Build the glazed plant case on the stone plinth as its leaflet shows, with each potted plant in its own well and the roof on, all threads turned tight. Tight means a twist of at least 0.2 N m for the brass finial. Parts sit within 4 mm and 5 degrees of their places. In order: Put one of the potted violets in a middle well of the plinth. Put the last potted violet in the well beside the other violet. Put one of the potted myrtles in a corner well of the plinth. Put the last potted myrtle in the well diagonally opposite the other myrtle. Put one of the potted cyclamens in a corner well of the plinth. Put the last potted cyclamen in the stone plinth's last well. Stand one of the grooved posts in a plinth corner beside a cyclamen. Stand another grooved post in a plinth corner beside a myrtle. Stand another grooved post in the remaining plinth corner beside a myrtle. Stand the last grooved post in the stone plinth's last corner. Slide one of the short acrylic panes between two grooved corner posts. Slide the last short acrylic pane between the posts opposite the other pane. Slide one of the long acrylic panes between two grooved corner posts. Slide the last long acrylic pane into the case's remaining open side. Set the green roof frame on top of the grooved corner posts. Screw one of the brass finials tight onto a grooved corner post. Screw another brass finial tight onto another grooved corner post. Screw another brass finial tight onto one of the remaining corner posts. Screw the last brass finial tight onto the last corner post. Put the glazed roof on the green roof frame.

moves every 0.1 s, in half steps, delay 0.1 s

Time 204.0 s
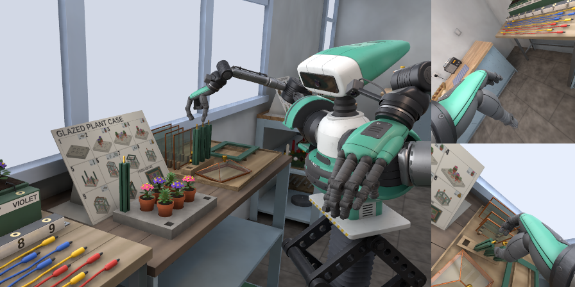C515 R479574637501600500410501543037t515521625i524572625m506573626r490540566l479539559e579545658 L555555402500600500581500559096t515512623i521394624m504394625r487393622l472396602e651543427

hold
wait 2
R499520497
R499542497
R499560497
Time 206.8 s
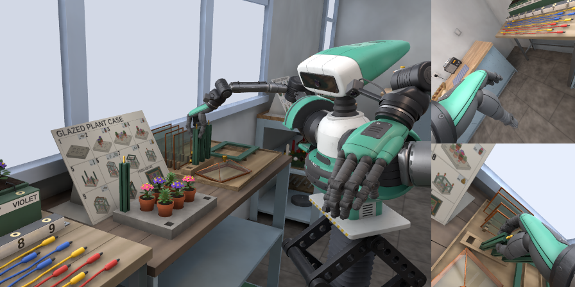C515 R479591636501600500410501543017t515530624i524562625m506562625r490540562l479540555e581543657 L555555402500600500581500559096t515512623i521394624m504394625r487393622l472396602e651543427

hold
R500496500r500501497l500501498
R500478500
R500458500
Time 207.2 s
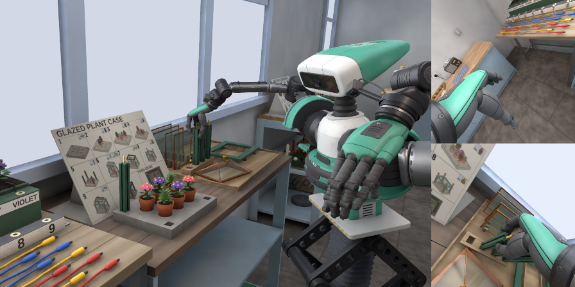C515 R479591636501600500410501543017t515530624i523562626m506562625r490540558l479540553e581543657 L555555402500600500581500559096t515512623i521394624m504394625r487393622l472396602e651543427

R499434497r499501499l500501499
R499420493500498500500
R498426478500492500500
R496442457500486500500i499491497r500501499l500500499
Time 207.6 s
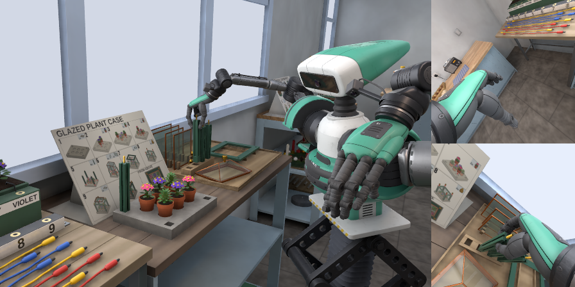C515 R479579636500600500410500543017t515530624i523562626m506562625r490542557l478542552e580544658 L555555402500600500581500559096t515512623i521394624m504394625r487393622l472396602e651543427

R493462428500476500500
R491472407500470500500
R491480392501464498500
R490480388499462497500e377600479
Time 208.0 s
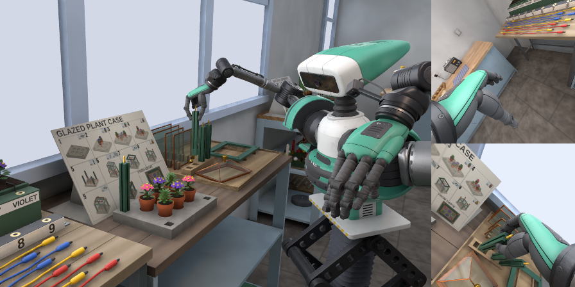C515 R478570623500600500404500529017t515530624i523562625m506562625r490542556l478542551e571550658 L555555402500600500581501559096t515512623i521394624m504394625r487393622l472396602e651543427

R490482388498462499500e371600457
R490478388500462500500e379574443
R493480387500462500500e397540440
R492478384500462500500e415508443
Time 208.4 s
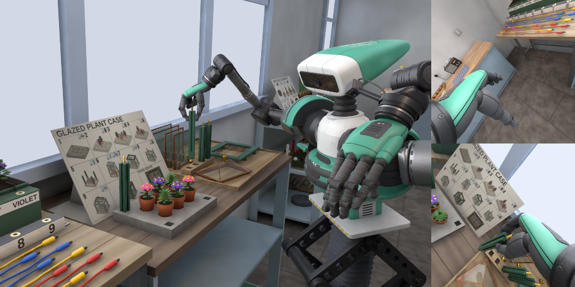C515 R476566601501600500400501504017t515530624i523562625m506562625r490542556l478542551e546568651 L555555402500600500581501559096t515512623i521394624m504394625r487393622l472396602e651543427

R492478384498462499500e429488447
R491478386498462499500e433486442
R490480388498462499500e440482442
R490480388498462499500e445478440
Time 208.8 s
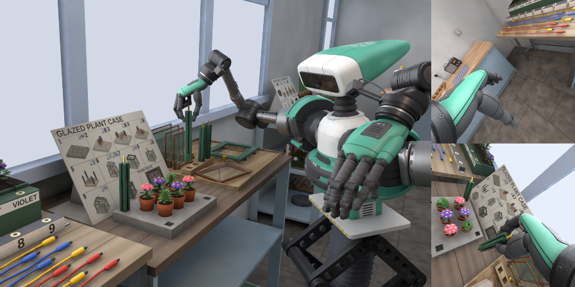C515 R474562578501600500403501477017t515530624i523562625m506562625r490542556l478542551e530568640 L555555402500600500581500559096t515512623i521394624m504394625r487393622l472396602e651543427

R491482386498462499500e447480435
R491482386497462501500
R491488386499462502500
R491496386499462502500
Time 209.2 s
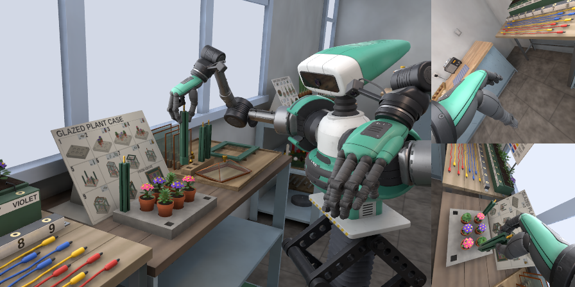C515 R472558555501600501412502452017t515530624i523562625m506562625r490542556l478542551e519564626 L555555402500600500581501559096t515512623i521394624m504394625r487393622l472396602e652543427

R491504386498462499500
R491512386498462499500
R491520386498462499500
R492526388497462501500
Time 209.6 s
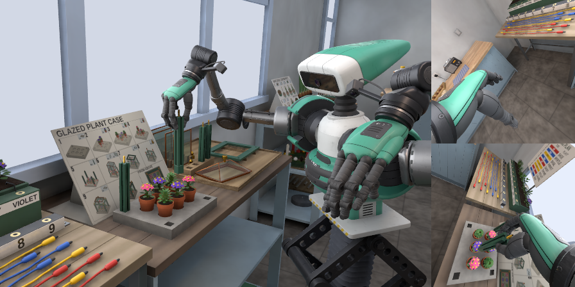C515 R471558532502600501428502431017t515530624i523562625m506562625r490542556l478542551e511563610 L555555402500600500581501559096t515512623i521394624m504394625r487393622l472396602e652543427

R493530393497464501500
R491534401497468501500
R493544423499474502500
R496556448499482502500
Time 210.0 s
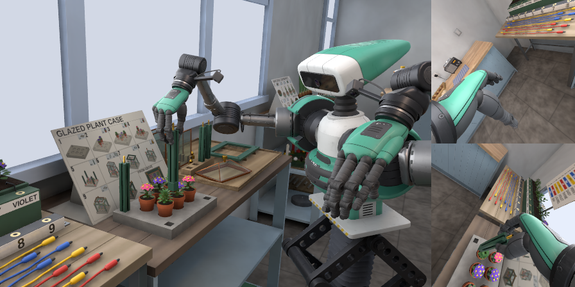C515 R469564510502600501447502415017t515530624i523562625m506562625r490542556l478542551e508564594 L555555402500600500581500559096t515512623i521394624m504394625r487393622l472396602e652543427

R497568475
R497572492498498499500 L501498503
R500562500
R499546502
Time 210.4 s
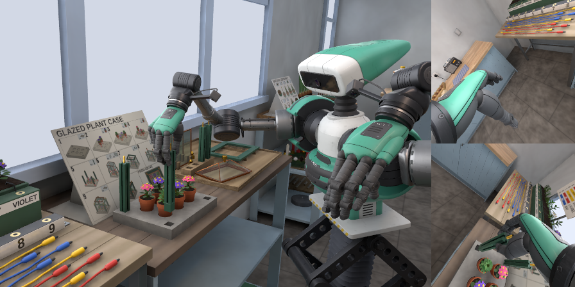C515 R469577503501600501455502411017t515530624i523562625m506562625r490542556l478542551e508570591 L555555402500600500581500559096t515512623i521394624m504394625r487393622l472396602e652543427

R500524500
hold
hold
hold
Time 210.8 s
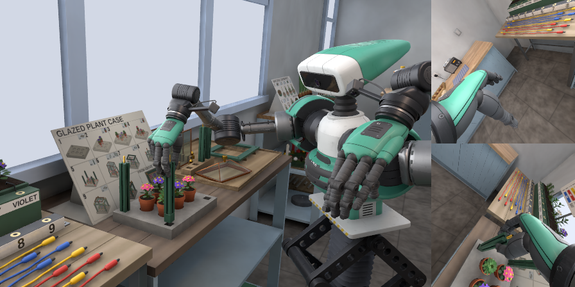C515 R468583503501600501455501411017t515530624i523562625m506562625r490542556l478542551e509574592 L555555402500600500581500559096t515512623i521394624m504394625r487393622l472396602e652543427

hold
R502502501497500501500
R502506501
R504510502496502500500t501516495r500501500
R501512503
R501512503
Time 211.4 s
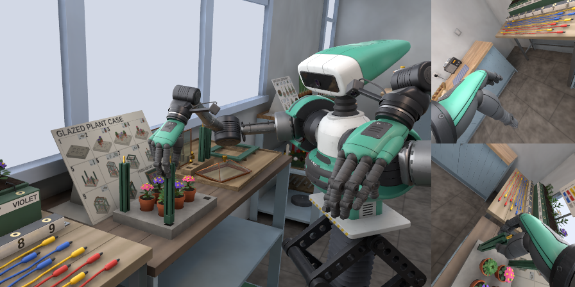C515 R469584503501600499454499411017t515530624i523562625m506562625r490543556l478542551e509575593 L555555402500600500581500559096t515512623i521394624m504394625r487393622l472396602e652543427

R500510500
R501512498
R501512498
R502512501
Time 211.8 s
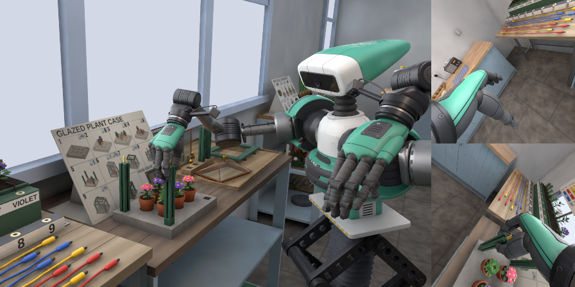C515 R469587503501600498454499411017t515530624i523562625m506562625r490543556l478542551e509577594 L555555402500600500581500559096t515512623i521394624m504394625r487393622l472396602e652543427

R502510501
R500512500
R500512500
R499512502
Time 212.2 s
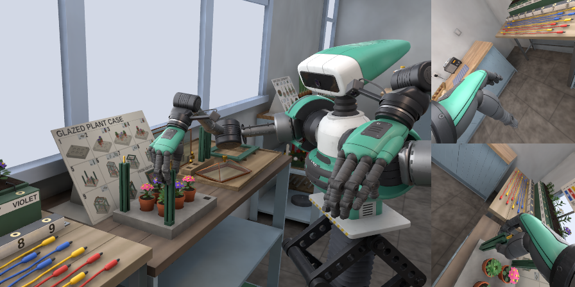C515 R469589503501600498454499411017t515530624i523562625m506562625r490543556l478542551e510578595 L555555402500600500581500559096t515512623i521394624m504394625r487393622l472396602e652543427

R499510502
R500508500
hold
R500502500
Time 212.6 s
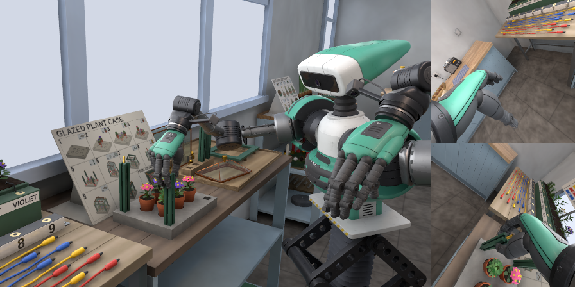C515 R469591503501600498454499411017t515530624i523562625m506562625r490543556l478542551e510579595 L555555402500600500581500559096t515512623i521394624m504394625r487393622l472396602e652543427

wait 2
R500500500t500509498i500495499m500496499
R500498500t500501500i500499500m500499500
Rt500499500i500501500m500501500
Rt500499500i499502500m500502500
Rt500499500i500502500m500502500
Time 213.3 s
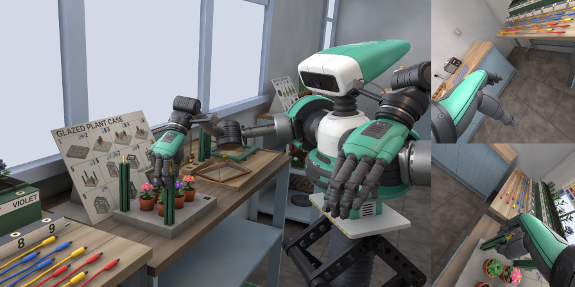C515 R469591503501600498454499411020t515528625i524563626m506563626r490543556l478542551e510579595 L555555402500600500581500559096t515512623i521394624m504394625r487393622l472396602e652543427

Rt500498500i500503500m500503500
Rt500493500i500508500m500508500r500499502l500499501
Rr500500504l501498506
Rr500499504l500499504
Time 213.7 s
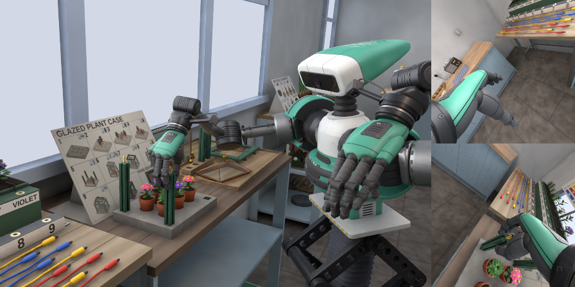C515 R469591503501600498454499411031t515524625i523569626m506570626r490542557l478541552e510579595 L555555402500600500581500559096t515512623i521394624m504394625r487393622l472396602e652543427

Rr500497504l500499503
Rr500497504l500500502
R500488500r500499505
R500468500l501500502
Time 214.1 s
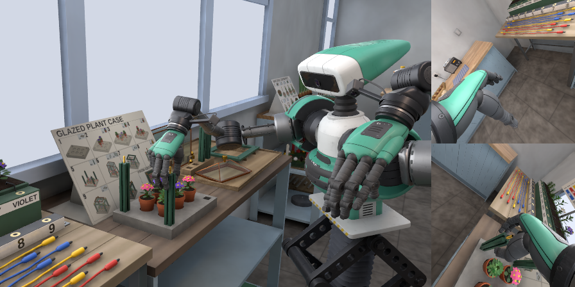C515 R469591503501600498454499411036t515521625i523572626m506572626r490540563l478540556e510579595 L555555402500600500581500559096t515512623i521394624m504394625r487393622l472396602e652543427

R501442503
R501424503l500500502
R502422510500504500500l500500502
R504436526500508500500
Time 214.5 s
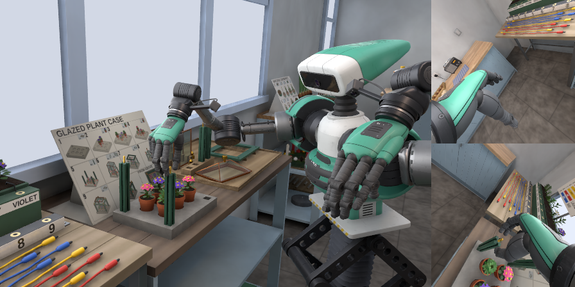C515 R469579503501600498454499411036t515521625i523572626m506572626r490540566l478540559e509575593 L555555402500600500581500559096t515512623i521394624m504394625r487393622l472396602e652543427

R506460552500516500500
R508480579500522500500
R510494600500528500500
R512500611500532500500
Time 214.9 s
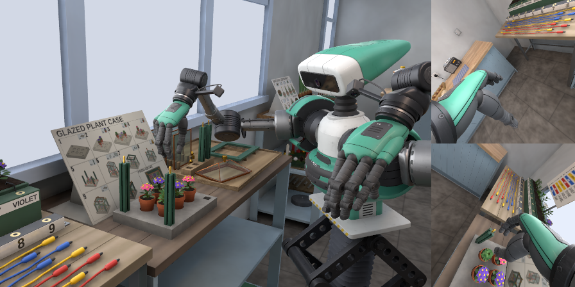C515 R470572515500600498443498418036t515521625i523572626m506572626r490540566l478539560e509571599 L555555402500600500581500559096t515512623i521394624m504394625r487393622l472396602e652543427

R512502616503536499500
R514502616503536499500e535502593
R514502616501536498500
R514502616501536498500
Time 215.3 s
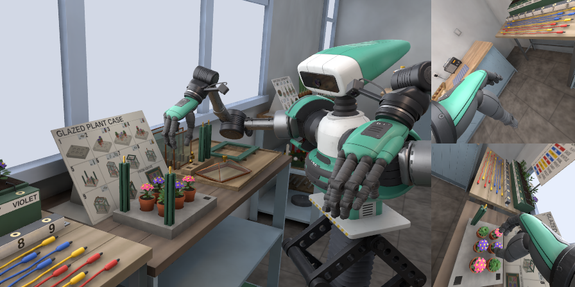C515 R473572537499600498425498434036t515521625i523572626m506572626r490540566l478539560e515574617 L555555402500600500581500559096t515512623i521394624m504394625r487393622l472396602e652543427

R512502618501536498500
R514502618503534499500
R514502618503534499500
R514502616501536498500
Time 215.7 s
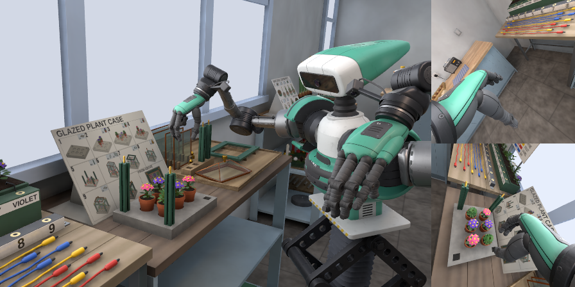C515 R475573561499600498411499454036t515521625i523572626m506572626r490540566l478539560e526574634 L555555402500600500581500559096t515512623i521394624m504394625r487393622l472396602e651543427

R512502616501536498500
R512502616503536499500
R512500616503534499500
R514500616501534498500
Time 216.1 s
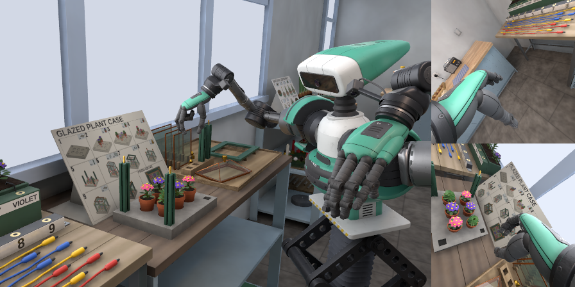C515 R478574584500600499403499478036t515521625i523572626m506572626r490540566l478539560e543569649 L555555402500600500581500559096t515512623i521394624m504394625r487393622l472396602e651543427

R514500616501536498500
R514500616503536499500e620416530
R514500616502536501500e609424513
R512500618500536500500
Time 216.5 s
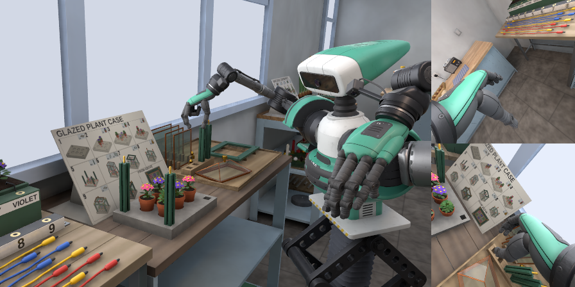C515 R481574608500600500400500502036t515521625i523572626m506572626r490540566l478539560e566555658 L556555402499600500581500559096t515512623i521394624m504394625r487393622l472396602e651543427

R512502616500536500500
R512502616500534500500
R514500612502534501500
R513500605503532499500
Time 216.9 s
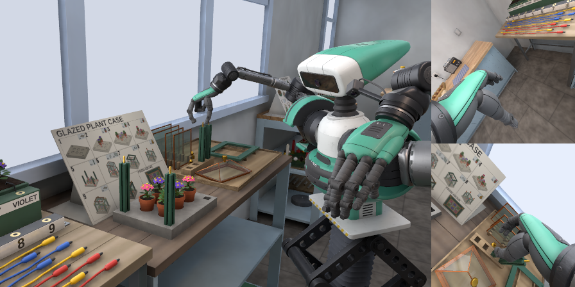C515 R483574631500600499403500526036t515521625i523572626m506572626r490540566l478539560e583545658 L555555402500600500581500559096t515512623i521394624m504394625r487393622l472396602e651543427

R510500586503526499500
R506502563500520500500
R504500538500512500500
hold
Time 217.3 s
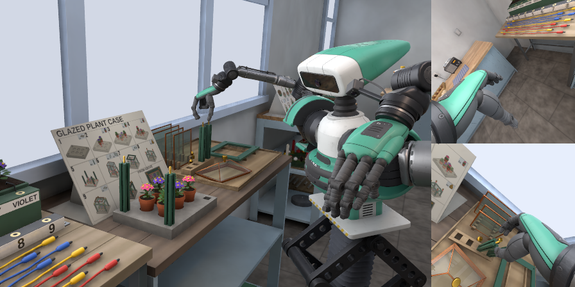C515 R485575647500600499409500542036t515521625i523572626m506572626r490540566l478539560e589542656 L555555402500600500581500559096t515512623i521394624m504394625r487393622l472396602e651543427

hold
hold
hold
hold
R497514501
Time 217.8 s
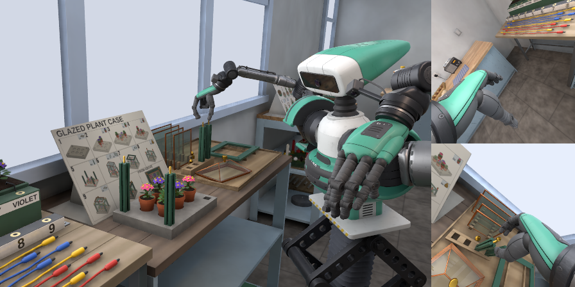C515 R485574648500600500410500543036t515521625i523572626m506572626r490540566l478539560e590541656 L555555402500600500581500559096t515512623i521394624m504394625r487393622l472396602e651543427

R497528501
R497542501
R497548501
R497552501
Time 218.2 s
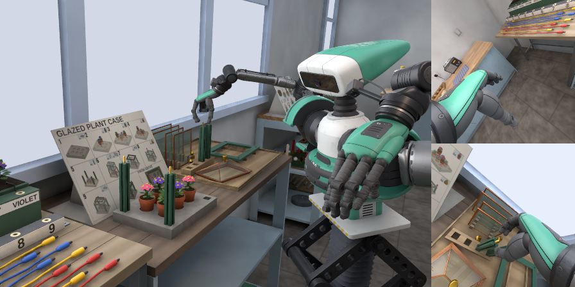C515 R485579648500600500410501543036t515521625i523572626m506572626r490540566l478539560e590541656 L555555402500600500581500559096t515512623i521394624m504394625r487393622l472396602e651543427

R500548500
R500538500
R500528500
R500516500
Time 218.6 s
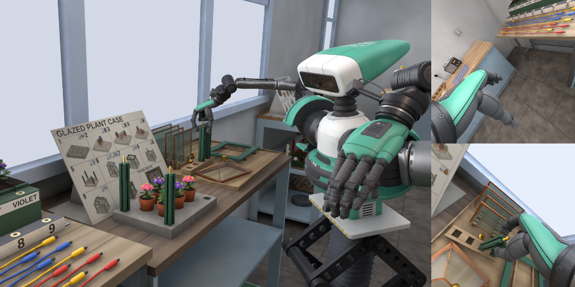C515 R484589648501600500410501543036t515521625i523572626m506572626r490540566l478539560e591541656 L555555402500600500581500559096t515512623i521394624m504394625r487393622l472396602e651543427

hold
R500500500500498500500
hold
hold
